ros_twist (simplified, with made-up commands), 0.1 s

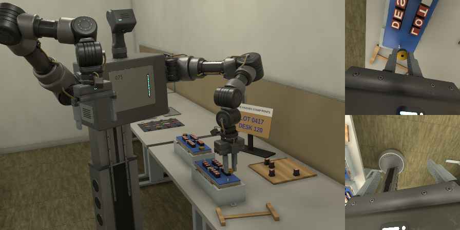R 420 -320 428, 0 0 -100, 0 -100 0, 110. L 500 180 137, 0 0 -100, 26 97 0, 24. Base. Camera 1523 -853 750, -77 58 -26, 61 79 -6

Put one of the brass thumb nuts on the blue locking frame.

right_twist: {linear: {x: 0.000, y: 0.000, z: 0.000}, angular: {x: 0.00, y: 0.00, z: 0.00}}
right_gripper: {position: 0.110}
left_twist: {linear: {x: -0.006, y: -0.011, z: 0.001}, angular: {x: 0.01, y: -0.01, z: 0.09}}
left_gripper: {position: 0.014}
cmd_vel: {linear: {x: 0.000, y: 0.000}, angular: {z: 0.00}}
